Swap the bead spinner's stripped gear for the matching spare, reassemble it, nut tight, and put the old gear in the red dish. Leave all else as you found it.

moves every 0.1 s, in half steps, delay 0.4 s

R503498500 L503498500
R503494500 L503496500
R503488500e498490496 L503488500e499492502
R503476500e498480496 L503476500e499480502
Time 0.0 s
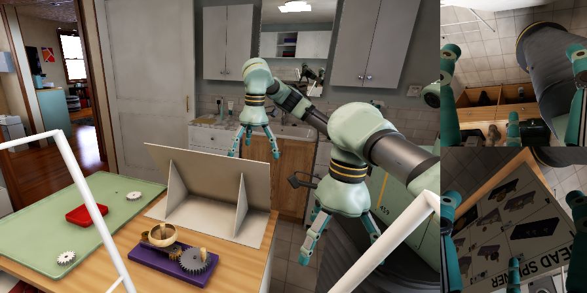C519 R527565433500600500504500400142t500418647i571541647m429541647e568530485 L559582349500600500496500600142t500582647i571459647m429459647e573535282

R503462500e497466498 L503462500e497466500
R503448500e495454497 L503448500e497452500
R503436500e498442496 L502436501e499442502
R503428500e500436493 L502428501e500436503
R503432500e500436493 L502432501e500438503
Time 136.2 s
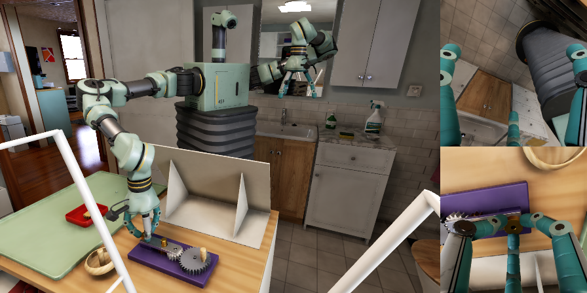C519 R450613388500600501483500599021t500482646i516509646m483509646e404524434 L576527502500600500422500437142t500582647i571459647m429459647e622480554

R500496503500670500500
R502496501500672500500
R502496501500672500500
R502496501500672500500t501508496i488495494m508495496
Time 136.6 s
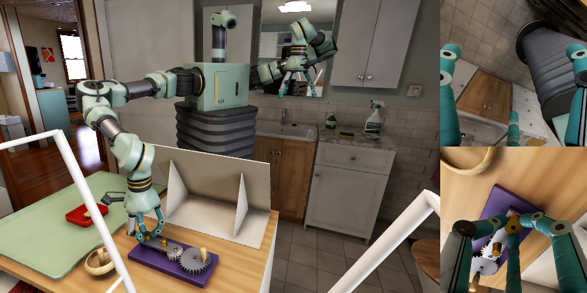C519 R450613389500600500558500581021t500482646i516509646m483509646e404525435 L576527502500600500422500437142t500582647i571459647m429459647e622480554

R500496503500664500500t501509495i486495493m509493495
R500496503500622500500t501508496i486497494m506493496
Rt501510496i484497493m506489496
R500496503500532500500t501512495i483497492m506487495
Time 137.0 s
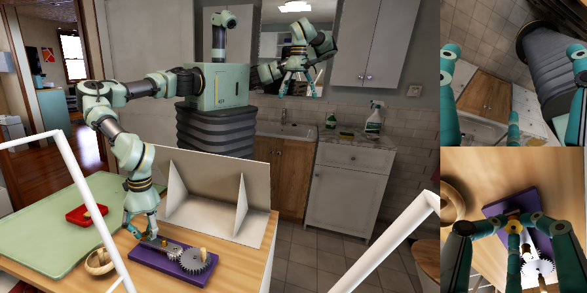C519 R450613389500600500600500505021t500482646i517508646m484511645e404525435 L576527502500600500422500437142t500582647i571459647m429459647e622480554

Rt501513494i481496491m507485494
Rt501513494
Rt501513494i481497491
Rt501510496i486496494m507492496
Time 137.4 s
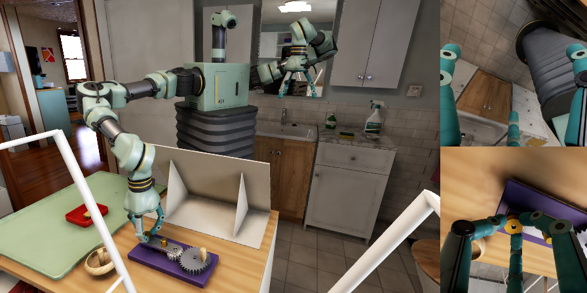C519 R450613388500600500585500447022t500481646i517507646m486513645e404526435 L576527502500600500422500437142t500582647i571459647m429459647e622480554

Rt500503499i495499498m502496499
Rt500499500i501500500m499500500
Rt500498500i502501500m498501500
Rt500497500i502502500m497501500
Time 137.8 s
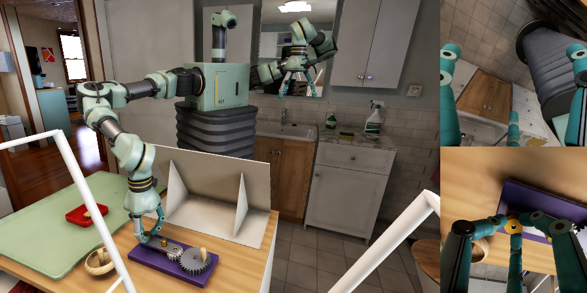C519 R450613388500600500583500445021t500481646i517507646m486513645e404526435 L576527502500600500422500437142t500582647i571459647m429459647e622480554

Rt500496500i503502500m496501500
Rm497501500
Ri502502500m497500500
R499494504t500499500i501503500m497499501
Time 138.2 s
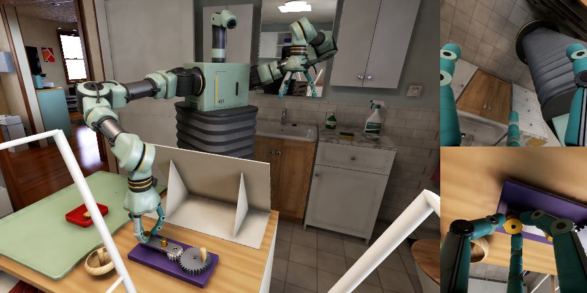C519 R450613388500600500583500444026t500478647i519508646m485515645e404526435 L576527502500600500422500437142t500582647i571459647m429459647e622480554

R499480504m497498501
R496464502t500499500m497499501
R484448491i501501501
R464444478t500503500i497499500m502497500
R438454457500498500500t500504499i496499499m504497499
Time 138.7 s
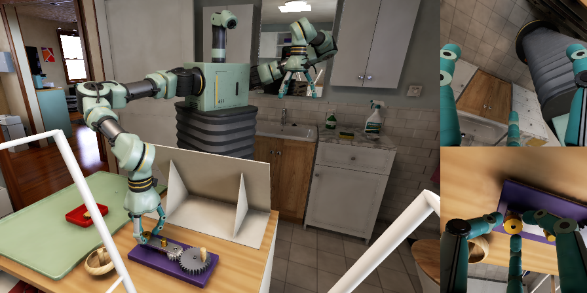C519 R450613388500600500583500444033t500475647i522511646m480514646e404526435 L576527502500600500422500437142t500582647i571459647m429459647e622480554

R416472439500496500500t500503500i497499500m502498500
R403486430500494500500t500504498i495497498m505497498
R403494430t500500501i500500501m500500501
R416496442500496500500t500500501
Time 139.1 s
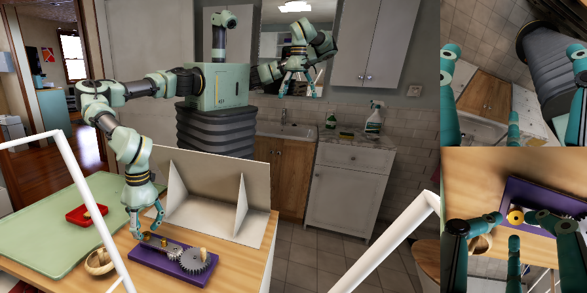C519 R447606386500600500583500444032t500476647i521512647m479512646e402524436 L576527502500600500422500437142t500582647i571459647m429459647e622480554

R438496457t500499501m498501501
R461496475
R481494489497498500500
hold
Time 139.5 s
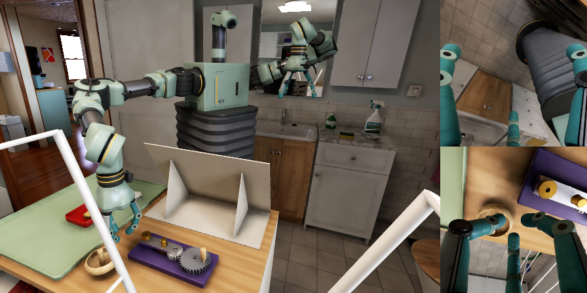C519 R433604376500600500584500446026t500479646i518510646m482510646e402524436 L576527502500600500422500437142t500582647i571459647m429459647e622480554

hold
hold
hold
hold
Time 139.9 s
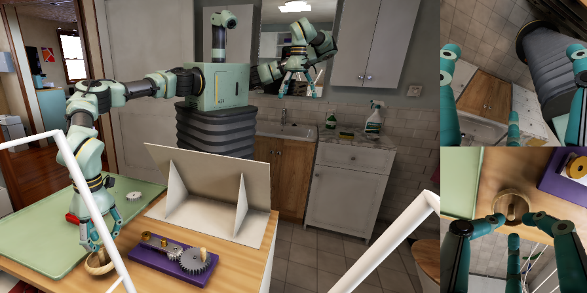C519 R427604371501600500585500447027t500478647i519511647m481511647e403524435 L576527502500600500422500437142t500582647i571459647m429459647e622480554

R498520503
R496540502
R496556502502500501500e527518482
R498556503
R500540503
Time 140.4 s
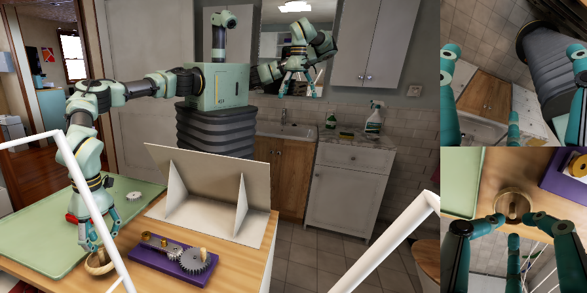C519 R426604371500600500585499447028t500478647i519511647m481511647e403524435 L576527502500600500422500437142t500582647i571459647m429459647e622480554

hold
hold
Rt500505500i496498500m504498500
Ri495497500m504497500
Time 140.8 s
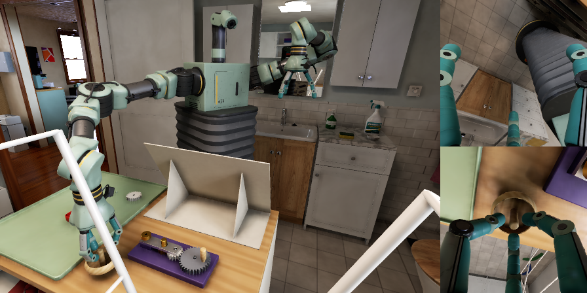C519 R426614371500600501585500447028t500478647i519511647m481511647e406527434 L576527502500600500422500437142t500582647i571459647m429459647e622480554

Rt500505500i495497500m504497500
Rt500505500i495497500m505497500
Rt500505500i495497500m505498500
Rt500505500i495497500m505497500
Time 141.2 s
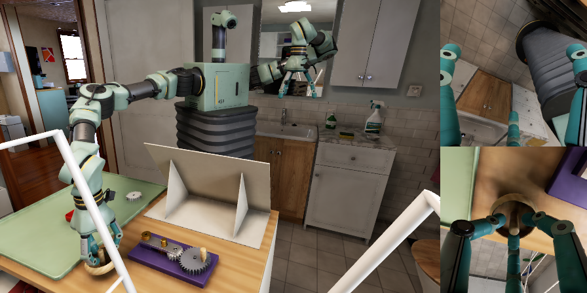C519 R426614371500600500585500447021t500482647i517509647m483510647e406527433 L576527502500600500422500437142t500582647i571459647m429459647e622480554

Ri498499500m505497500
Rt500503498i495497497m504498498
Rt500506496i491495494m508496495
Rt500507496i490495494m508495494
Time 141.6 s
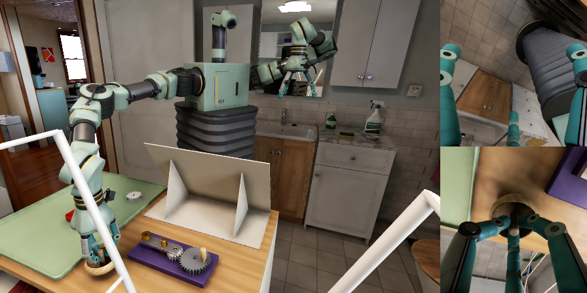C519 R426614371500600501585500447011t500487647i512507648m488507647e406527433 L576527502500600500422500437142t500582647i571459647m429459647e622480554

R500494503i491495495
R500484503
R500470503t500506497i492495496m508496496
R500456503
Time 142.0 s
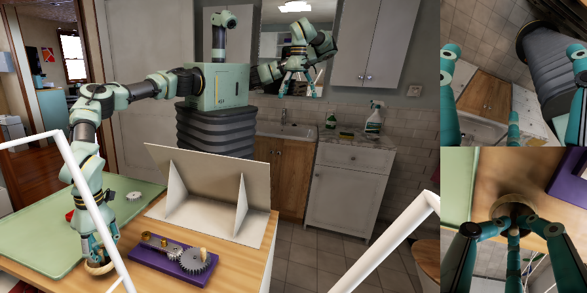C519 R426614371500600500585500447009t500488646i511506647m489506647e406527433 L576527502500600500422500437142t500582647i571459647m429459647e622480554

R499450504
R499450504
R499456504
R500468503
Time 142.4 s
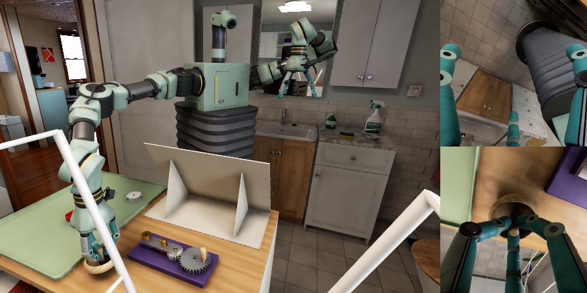C519 R426611371500600500585500447009t500488646i511506647m489507646e406526434 L576527502500600500422500437142t500582647i571459647m429459647e622480554

hold
R500490503
hold
hold
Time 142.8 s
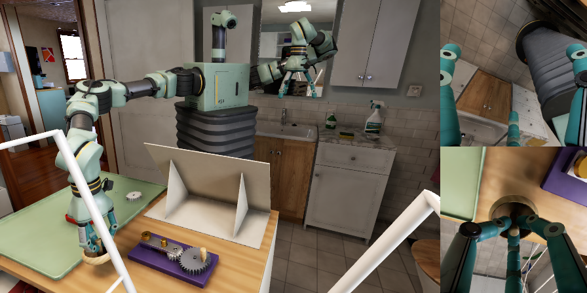C519 R426605371500600500585500447009t500488646i511506647m489507646e404524435 L576527502500600500422500437142t500582647i571459647m429459647e622480554

R499478504
R505462506
R530450513
R558452521
R590464531498500499500
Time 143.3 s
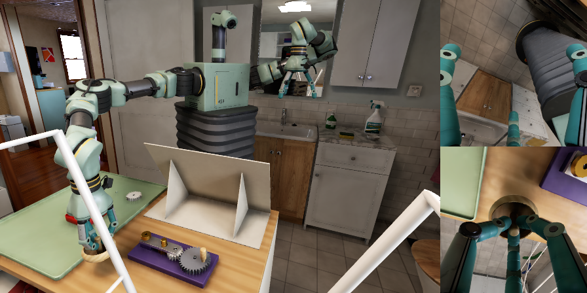C519 R426604371500600500585500447009t500488646i511506647m489507646e404524435 L576527502500600500422500437142t500582647i571459647m429459647e622480554

R609480539
R620490542
R623494544
R618496543
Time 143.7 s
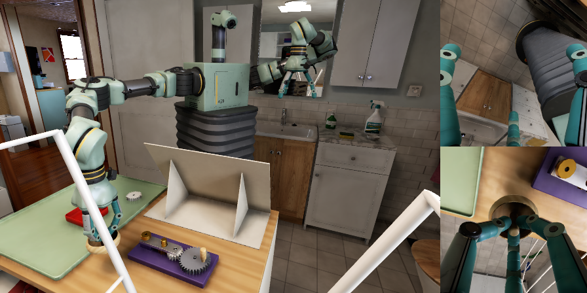C519 R432597373500600500585500447009t500488646i511506647m489507646e403522436 L576527502500600500422500437142t500582647i571459647m429459647e622480554

R611496541
R591496534e544502472
R569496526e539500476
R542496517e526494484
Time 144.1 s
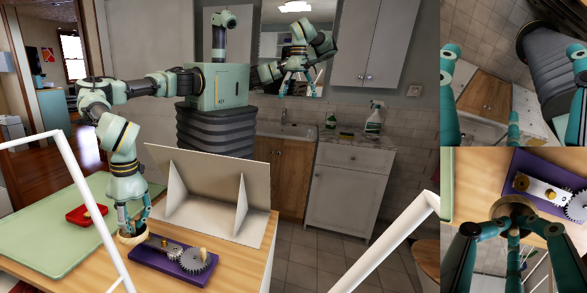C519 R451597379500600500585500447009t500488646i511506647m489507646e407522433 L577527502500600500422500437142t500582647i571459647m429459647e622480554

Re517498490
hold
R504496505
hold
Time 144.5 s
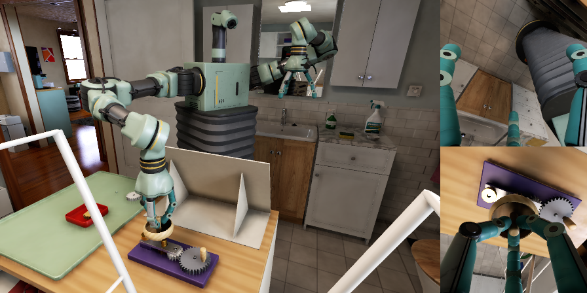C519 R463597383500600500585500447009t500488646i511506647m489507646e411522430 L577527502500600500422500437142t500582647i571459647m429459647e622480554

hold
R500508503
R500518503
R500528503
R500530503500500503500t500504498i493496497m506496497
R500522503t500501499i498499499m502499499
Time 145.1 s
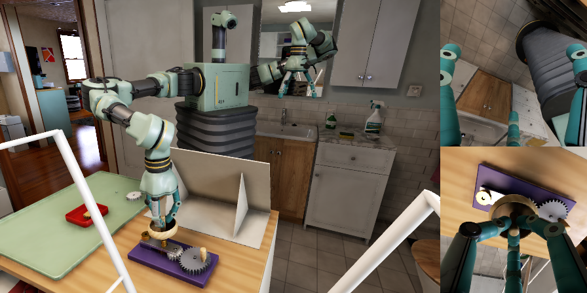C519 R464597383500600500585499447009t500488646i511506647m489507646e412522429 L576527502500600500422500437142t500582647i571459647m429459647e622480554

Rt500499500i501500500m499500500
Rt500498500i502501500m498501500
Rt500497500i503502500m497502500
Rt500496500i504502500m497502500
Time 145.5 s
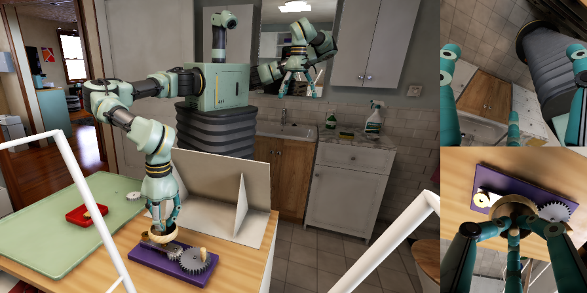C519 R464601383500600500585500447010t500487646i511506647m489506646e413524429 L576527502500600500422500437142t500582647i571459647m429459647e622480554

Rt500494500i506504500m495503500
Rt500495500
Rm497502500
hold
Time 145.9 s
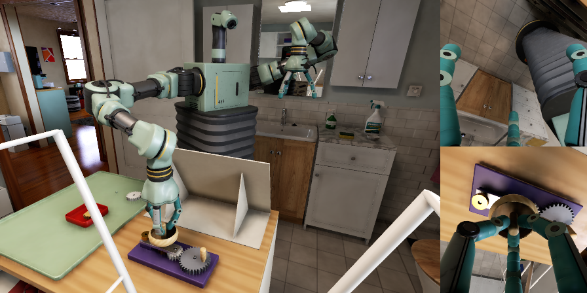C519 R464602383499600500585501447015t500484646i514508647m486508647e413524429 L576527502500600500422500437142t500582647i571459647m429459647e622480554

Rt500499500
hold
hold
R500472503
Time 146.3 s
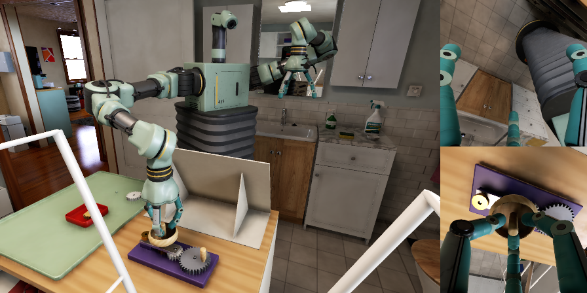C519 R464602383499600500585501447027t500478646i519511647m481511647e413524429 L576527502500600500422500437142t500582647i571459647m429459647e622480554

R499448504
R490424508500500497500
R477412516t500496500i503502499m496502500
R449416528t500488500i510506499m489506500
R424424542t500480500i517510500m482510500
R405438553
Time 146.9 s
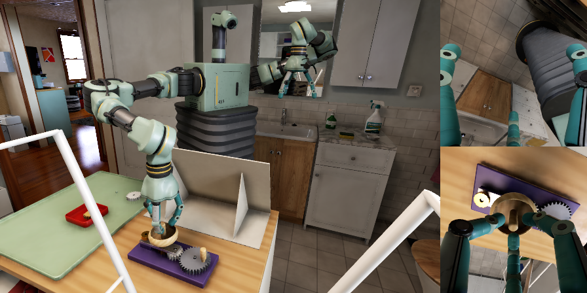C519 R464597383499600500585501447028t500478647i519511647m481511647e412522429 L576527502500600500422500437142t500582647i571459647m429459647e622480554

R399448554
R414458547i504502500
R433470536
R461480524
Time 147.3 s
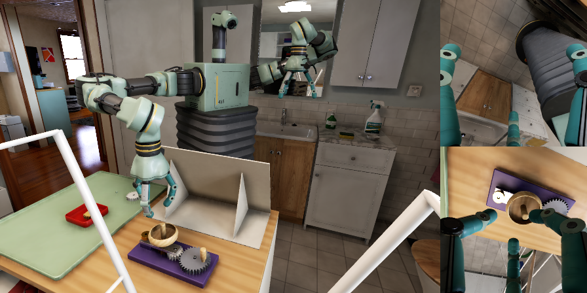C519 R453584389501600500585499447065t500459647i534520647m465520647e402519436 L576527502500600500422500437142t500582647i571459647m429459647e622480554

hold
hold
R498496503
hold
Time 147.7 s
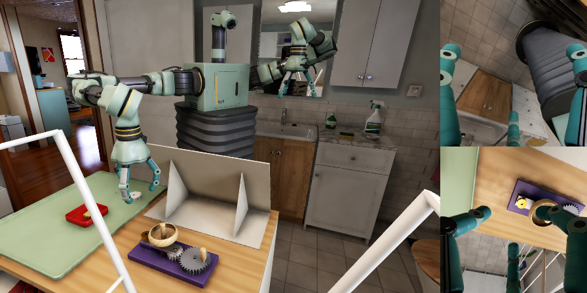C519 R443580394501600500585499447069t500457647i537521647m463521647e393519444 L576527502500600500422500437142t500582647i571459647m429459647e622480554

hold
hold
hold
hold
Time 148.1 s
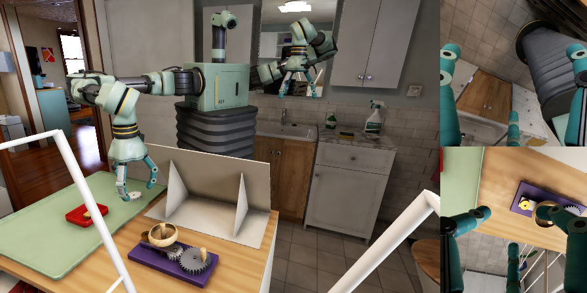C519 R442580395500600500585500447069t500457647i537521647m463521647e392519445 L577527502500600500422500437142t500582647i571459647m429459647e622480554

hold
hold
hold
hold
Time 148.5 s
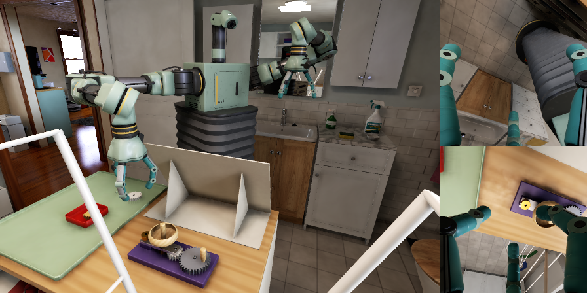C519 R442580395500600500585500447069t500457647i537521647m463521647e392519445 L576527502500600500422500437142t500582647i571459647m429459647e622480554

hold
hold
hold
hold
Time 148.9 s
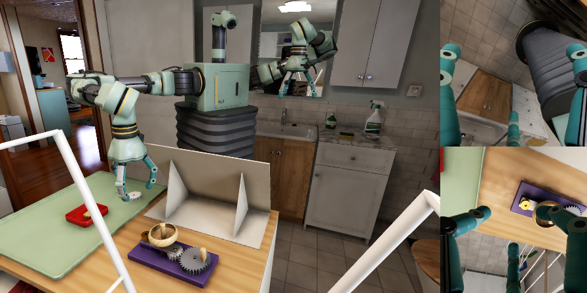C519 R442580395500600500585500447069t500457647i537521647m463521647e392519445 L576527502500600500422500437142t500582647i571459647m429459647e622480554

hold
hold
hold
hold
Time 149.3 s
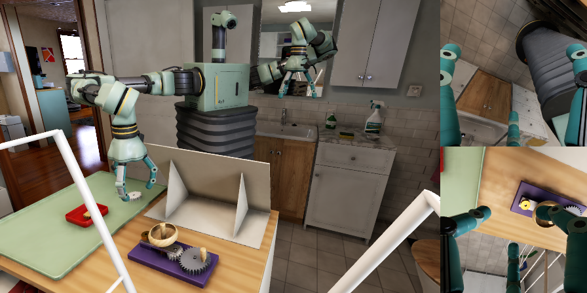C519 R442580395500600500585500447069t500457647i537521647m463521647e392519445 L576527502500600500422500437142t500582647i571459647m429459647e622480554

done
